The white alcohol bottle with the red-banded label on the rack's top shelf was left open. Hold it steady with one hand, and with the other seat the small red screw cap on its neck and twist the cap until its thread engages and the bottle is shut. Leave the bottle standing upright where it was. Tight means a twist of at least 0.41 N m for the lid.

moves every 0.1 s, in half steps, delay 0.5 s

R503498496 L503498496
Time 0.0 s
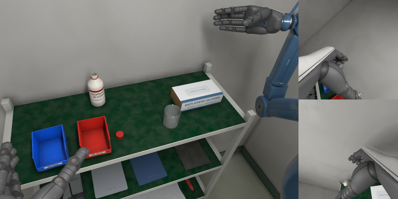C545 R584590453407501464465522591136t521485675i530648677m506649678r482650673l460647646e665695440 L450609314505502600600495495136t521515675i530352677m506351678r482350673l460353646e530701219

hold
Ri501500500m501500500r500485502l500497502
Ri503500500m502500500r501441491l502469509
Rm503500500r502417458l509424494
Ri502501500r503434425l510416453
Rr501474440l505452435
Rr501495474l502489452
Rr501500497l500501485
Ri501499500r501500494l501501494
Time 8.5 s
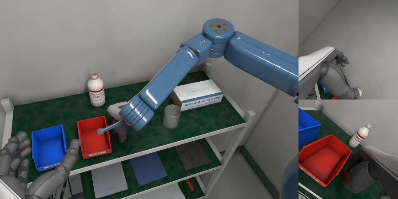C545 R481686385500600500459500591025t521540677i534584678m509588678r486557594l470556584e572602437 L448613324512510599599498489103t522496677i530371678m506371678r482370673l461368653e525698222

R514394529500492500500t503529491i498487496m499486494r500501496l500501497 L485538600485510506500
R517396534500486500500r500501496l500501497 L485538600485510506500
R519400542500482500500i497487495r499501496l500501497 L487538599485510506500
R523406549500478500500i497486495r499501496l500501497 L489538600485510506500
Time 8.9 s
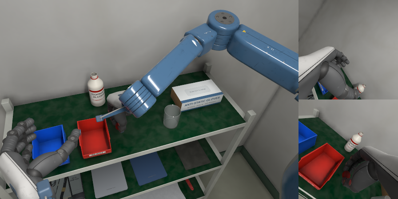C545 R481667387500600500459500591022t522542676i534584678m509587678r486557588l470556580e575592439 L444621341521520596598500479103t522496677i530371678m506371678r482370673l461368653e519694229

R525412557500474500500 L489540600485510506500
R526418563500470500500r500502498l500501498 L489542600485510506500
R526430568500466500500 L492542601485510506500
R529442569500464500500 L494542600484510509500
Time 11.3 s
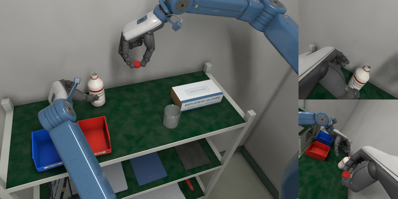C545 R496628428500600500400500499021t522543676i534584678m508587678r485561579l469559572e628591469 L441661418543559568585500447103t522496677i530371678m506371678r482370673l461368653e505668277

R501496493
hold
hold
L512512516t500498500i500502500m500502500r500502500l500508502
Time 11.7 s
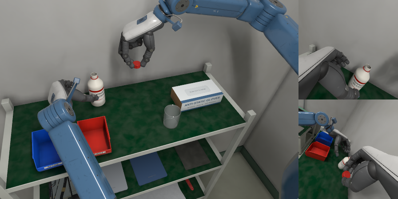C545 R496628427499600500400499499021t522543676i534584678m508587678r485561579l469559572e628591469 L441661418543559568585500447103t522496677i530371678m506371678r482370673l461368653e505668277

L520528537t500495500i500505500m500505500r500506500l500509502
L531542551i500508500m500505500
L535542554t500495500i500505500m500505500r500505500
L533540546t500496500i500505500m500505500r500505500
L526528534t500496500m500504500
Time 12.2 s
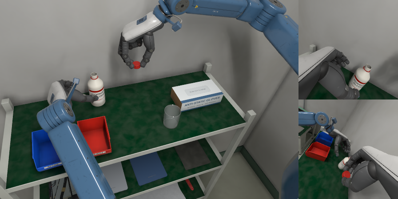C545 R496628427499600500400499499021t522543676i534584678m508587678r485561579l469559572e628591469 L441661418543559568585500447103t522496677i530371678m506371678r482370673l461369653e505668278

L516520521t500493500i500504500m500502500
L512512514t500499500i500501500m500501500
L507506505t499500500
Lt500501500
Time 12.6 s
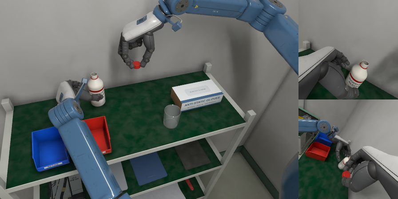C545 R496628427500600500400500499021t522543676i534584678m508587678r485561580l469559572e628591469 L447670429543559568585500447091t522490677i530378678m506378678r482377673l461377655e509670285

hold
hold
hold
hold
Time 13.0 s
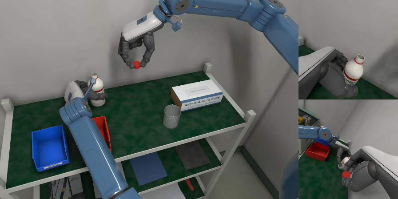C545 R496628427499600500400499499021t522543676i534584678m508587678r485561579l469559572e627591469 L450675434543559568585500447083t522485677i530382678m506381678r482380673l461377655e511671287

L503496498
hold
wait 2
L503498496503500501500t500497500i500503500m500504500r500504500l500503500
Lt500495500i500505500m500505500r500505500l500504500
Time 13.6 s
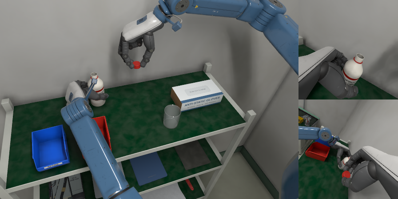C545 R496628427499600500400499499021t522543676i534584678m508587678r485561579l469559572e628591469 L450675434543559568585500447083t522486677i530382678m506381678r482380673l461377655e511672287

Li500505500m500505500r500505500l500504500
Lt500496500i500505500m500505500r500505500l500504500
Lt500496500i500505500m500505500r500505500l500504500
Lt500496500i500505500m500505500r500505500l500504500
Lt500496500i500505500m500505500r500505500l500504500
